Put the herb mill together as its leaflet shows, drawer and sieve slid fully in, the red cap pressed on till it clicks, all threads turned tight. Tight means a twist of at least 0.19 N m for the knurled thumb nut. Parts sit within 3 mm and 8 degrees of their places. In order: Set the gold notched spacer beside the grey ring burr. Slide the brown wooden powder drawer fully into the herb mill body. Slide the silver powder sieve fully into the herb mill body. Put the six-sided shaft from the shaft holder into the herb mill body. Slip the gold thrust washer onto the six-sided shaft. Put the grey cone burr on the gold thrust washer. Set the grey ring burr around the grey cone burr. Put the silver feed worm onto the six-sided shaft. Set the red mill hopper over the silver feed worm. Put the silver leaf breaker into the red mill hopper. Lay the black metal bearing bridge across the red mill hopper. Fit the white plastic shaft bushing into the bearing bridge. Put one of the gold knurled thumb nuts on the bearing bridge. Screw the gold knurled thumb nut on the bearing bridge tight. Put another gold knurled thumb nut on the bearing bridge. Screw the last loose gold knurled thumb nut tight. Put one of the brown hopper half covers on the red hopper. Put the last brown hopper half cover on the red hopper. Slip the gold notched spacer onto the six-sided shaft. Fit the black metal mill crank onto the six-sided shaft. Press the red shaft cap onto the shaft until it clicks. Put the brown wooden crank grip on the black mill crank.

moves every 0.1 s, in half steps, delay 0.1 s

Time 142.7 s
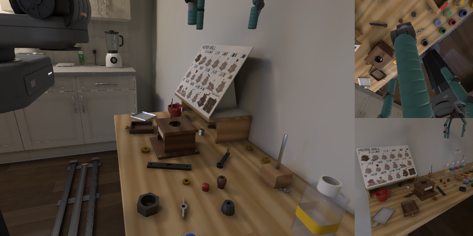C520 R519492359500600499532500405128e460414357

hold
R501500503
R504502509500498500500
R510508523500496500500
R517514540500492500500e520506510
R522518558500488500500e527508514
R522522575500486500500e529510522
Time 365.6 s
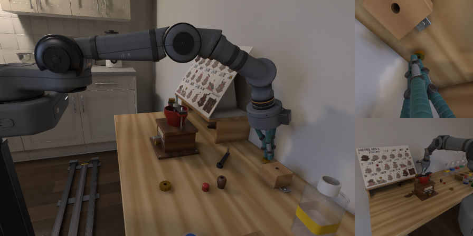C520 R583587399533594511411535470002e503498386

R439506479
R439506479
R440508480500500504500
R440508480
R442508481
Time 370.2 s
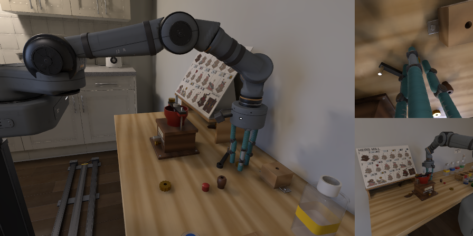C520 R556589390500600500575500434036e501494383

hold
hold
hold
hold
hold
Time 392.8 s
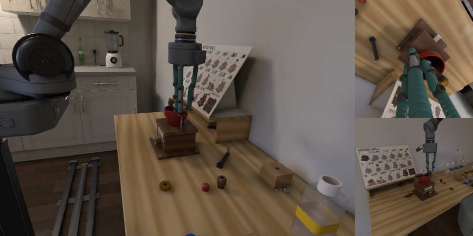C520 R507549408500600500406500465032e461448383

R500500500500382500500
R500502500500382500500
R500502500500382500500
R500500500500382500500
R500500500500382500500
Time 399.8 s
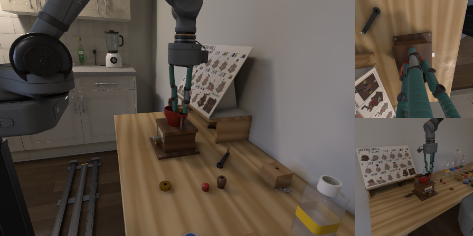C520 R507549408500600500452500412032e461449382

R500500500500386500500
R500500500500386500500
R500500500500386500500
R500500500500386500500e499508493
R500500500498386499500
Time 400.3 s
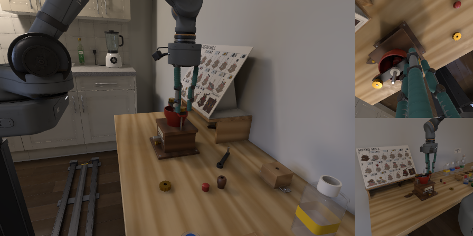C520 R507549408500600500555500416032e461449382

R501500498498386499500
R502500501500386500500
R502500501499386502500
R500500500500386500500
R500500500500412500481
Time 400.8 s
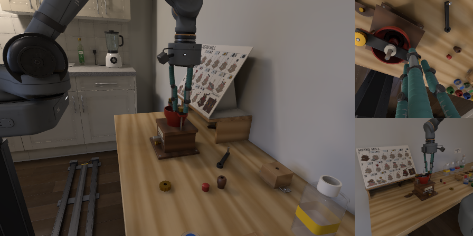C520 R507549408500600499600500509032e461450382

R498500499500456500500
hold
hold
hold
hold
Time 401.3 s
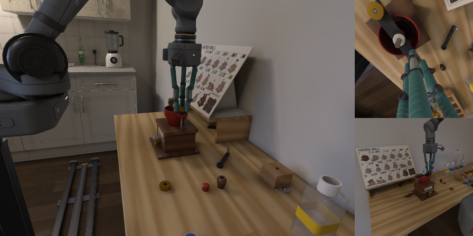C520 R507549408500600500588500547024e461450381

R500500500500522500500
R500500500500560500500
R500500500500590500500
R500500500500598500500
R500500500500596500500
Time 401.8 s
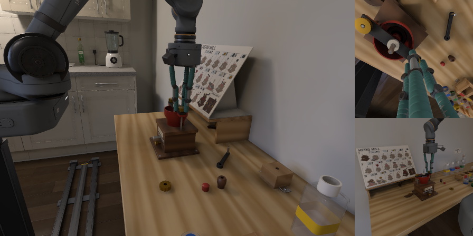C520 R507549408500600500599500511024e461449382

R500500500500600500500
R500500500502600501500e502504496
R500500500502600501500
R500500500502592501500
R500500500500576500500
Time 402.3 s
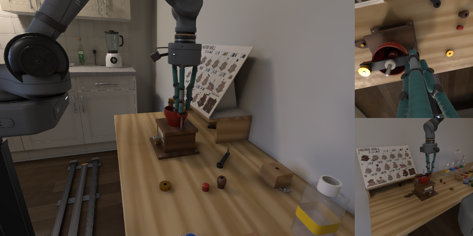C520 R507549408500600500571500430024e461450382

R500500500500570500500
R500500500500570500500
R500500500500570500500
R500500500500570500500
R500500500500566500500
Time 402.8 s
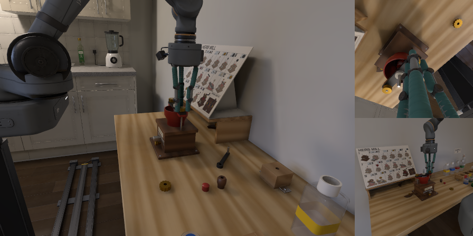C520 R507549408500600499514499401024e461449382

R500500500500566500500
R500500500500566500500
R500500500500570500500
R500500500500568500500e498504495
R500500500500564500500
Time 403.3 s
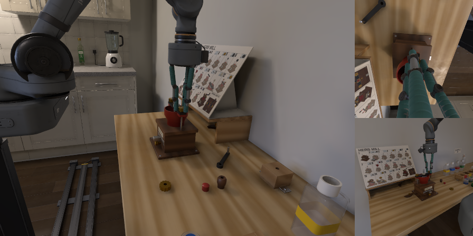C520 R507549408500600499454499411023e461449383

R500500500501566498500
R500500500503568499500
R500500500502570501500
R500500500500570500500
R500500500500570500500
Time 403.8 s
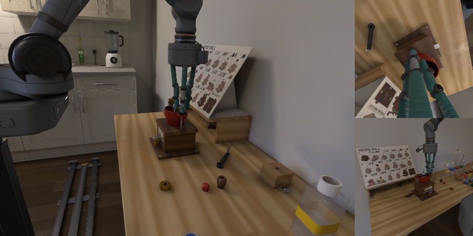C520 R507549408500600500413500451024e461449382

R500500500500568500500
R500500500500550500500
R500500500500526500500
hold
hold
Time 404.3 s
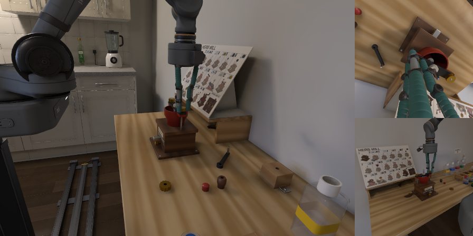C520 R507549408500600500400500496023e461448383

R500500500500504500510
hold
hold
hold
hold
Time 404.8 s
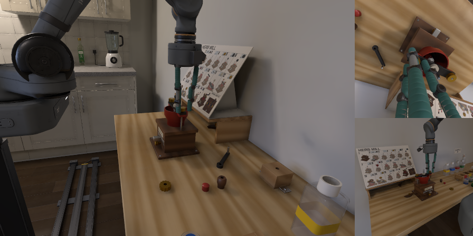C520 R507549408500600500400500498033e461448383

hold
R500474500
R499448506500498500500
R491442534500484500500
R486450567500468500491
R482466596499456502500
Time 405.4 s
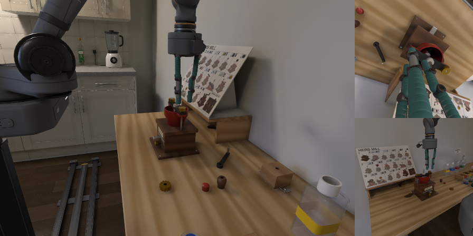C520 R506541411501600500400501494033e458446383

R478482612499448502500
R476492620500446500500
R475500618500444500500
R478522603500442500500
R483550586500442500500
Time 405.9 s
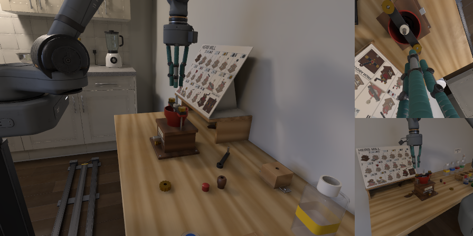C520 R501535440500600499414500449024e459449401

R491582556502440501500
R495606527503438499500e520542526
R499618506503440499500
R501616498504446500500
R501608498503452499500
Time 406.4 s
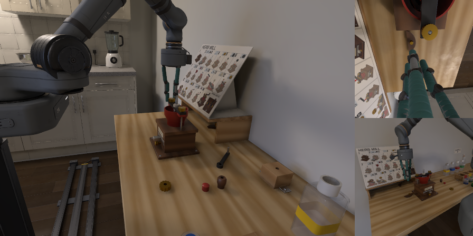C520 R498558453500600498455499411024e464459414

R501594498503458499500
R502566496503470499500
R502538496503484499500
R501516498503492499500
R498506499
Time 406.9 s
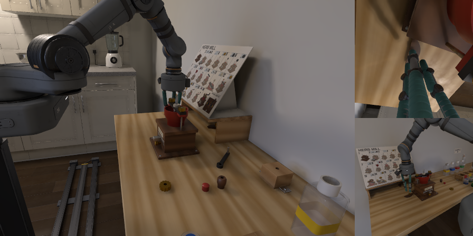C520 R498580453500600500487500401024e469468418

R498502499500500500500
R501500498
hold
R500502500
R498514499500498500500
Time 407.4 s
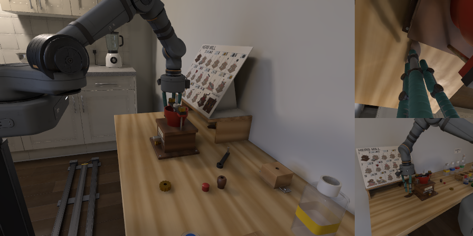C520 R498580453500600500488500401025e469469418

R498528499498496499500
R501532498
R502526501
R500514500
hold
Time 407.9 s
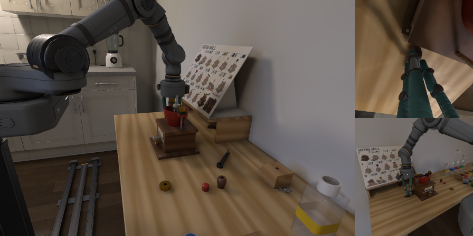C520 R498586453500600499490499400024e470472420

hold
hold
R500500500500498500476
hold
R500500500500500500500
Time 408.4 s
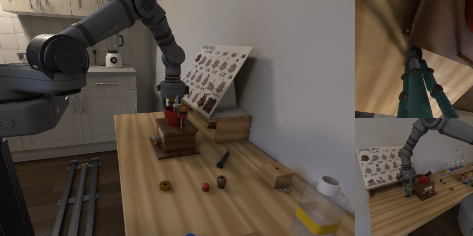C520 R498587453500600499491499400020e470473421

hold
hold
hold
hold
hold
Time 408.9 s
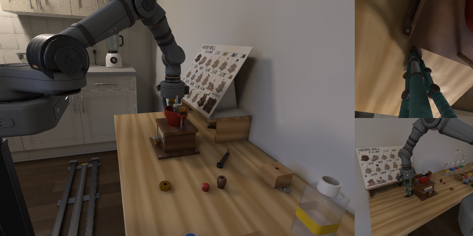C520 R498587453500600499491499400012e470473421

R500476500
R500446500
R500418500
R500400500
R499388502
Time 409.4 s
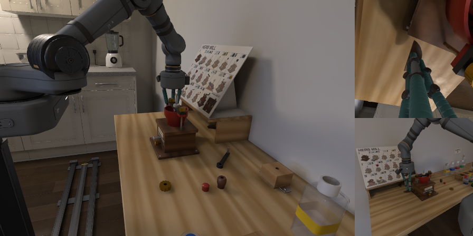C520 R498574453501600500491500400012e468466417

R499386502
R500384500
R500384500
R499384497
R497392487
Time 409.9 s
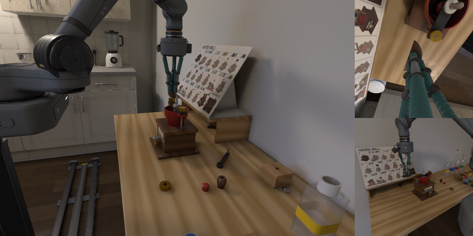C520 R498542453501600500490500400012e461453411

R494424452497504501500
R491464412499508502500
R492498390499510502500
R491522387499510502500e480486417
R491534405499508502500
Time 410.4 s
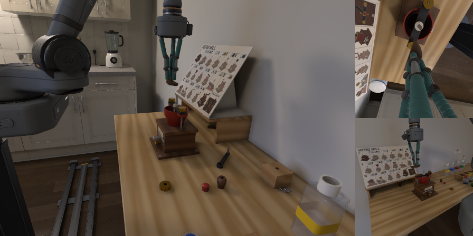C520 R496530434501600500485500401012e454445397

R491536426499506502500
R494540454
R498544481498502499500
R501540494
R500534500
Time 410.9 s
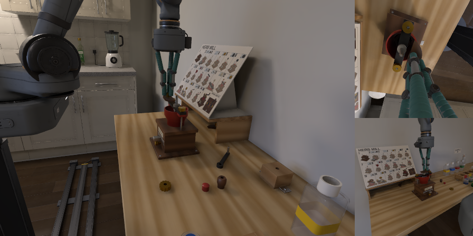C520 R495541420500600499481499402012e452444386

R500520500
hold
hold
hold
R503510499502500501500
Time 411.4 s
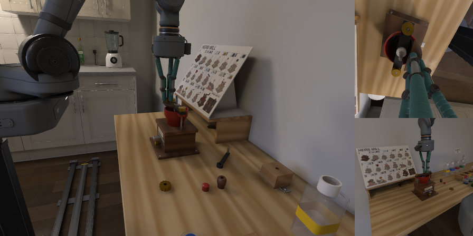C520 R495544420501600499481499402012e453445387

R505520498502498501500
R505520498502498501500
R504514500
R505506503
R505504503
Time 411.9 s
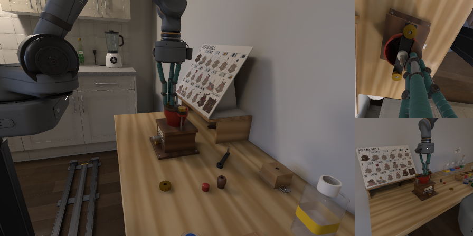C520 R496548420500600500482500402012e455446387

R504508502
R500506500
R500504500
hold
hold
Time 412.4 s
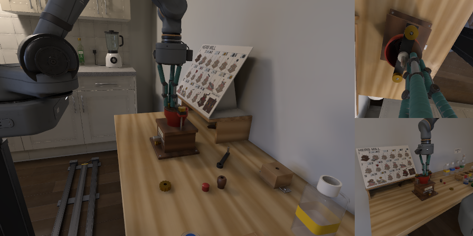C520 R496550420500600500482500402012e456447388

hold
R500500500500500500510
R500500500500500500509
hold
hold
hold
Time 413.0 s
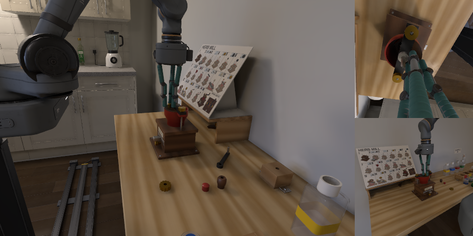C520 R496550420500600500482500402021e456447388

hold
R500474500
R500444500
R500420500
R498412499
R500428500
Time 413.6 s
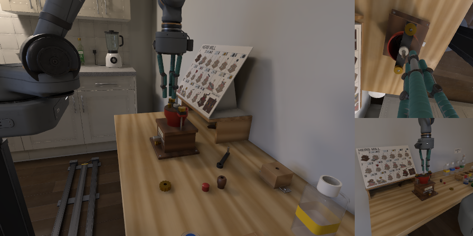C520 R496539420500600500482501402021e453444385

R500452500
R500476500
hold
R502500501
hold
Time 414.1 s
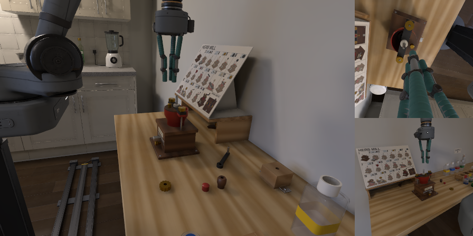C520 R496527420500600500482500402021e450443384

hold
B500492500
B500477500
B500462500
B500451499
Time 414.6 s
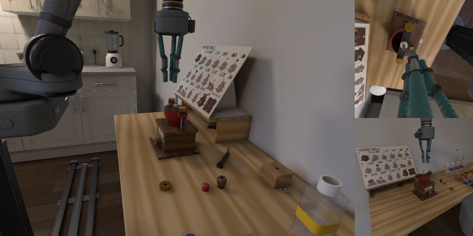C520 R497528417500600499482499402021e452443381

B500445499
B500445500
B500451500
B500462500
B500477500
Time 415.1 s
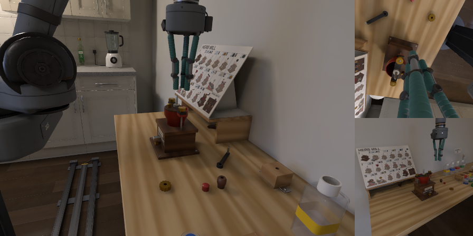C520 R506528389500600500482500402021e460443354

R497500505 B500492500
hold
hold
hold
hold
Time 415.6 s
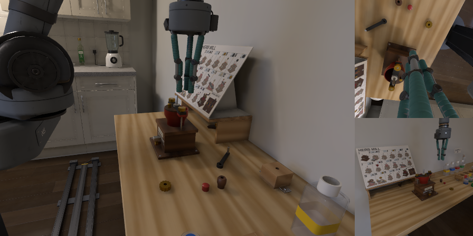C520 R508528384500600500482500402021e462443349

hold
hold
R501500525502502492479
R505500552503502481500
R504500583503504472500
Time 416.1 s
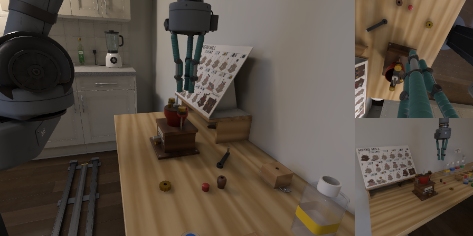C520 R508528386502600501481501402021e462443349

R507500605507506465500
R507502616508506459500
R508508619509506457500
R508522615510506455500
R508540612510506454500
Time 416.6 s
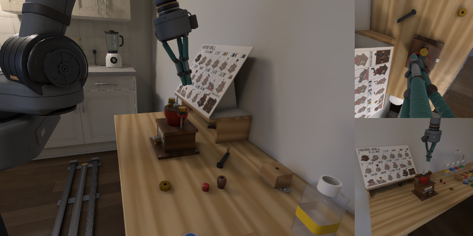C520 R510528413534594504478512403002e456442361

R509560601512506455500
R507574591514504455500e488558597
R506584584513502457500
R504588579513502457500
R504592579513502457500
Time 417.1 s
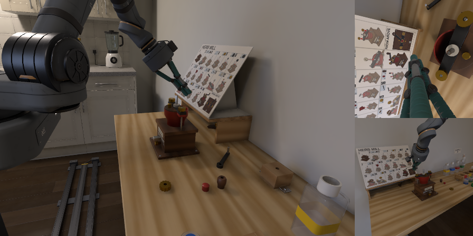C520 R513545439569572509482530406002e453455388

R504590579513502457500
R506588575513502457500
R511584571513502457500
R530572556509500469500
R548556538506500480500
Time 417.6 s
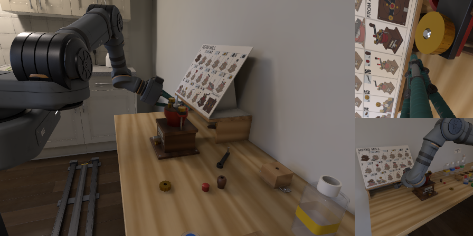C520 R514569460591540513493545411002e446491417

R566540521
R574528513502498496500
R579524509
R574522509
R560518506
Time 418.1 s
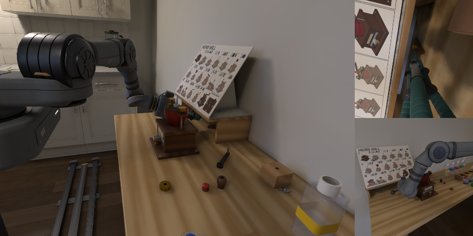C520 R530580467594531513497547412002e455510423

R542512501
R522506500
hold
hold
hold
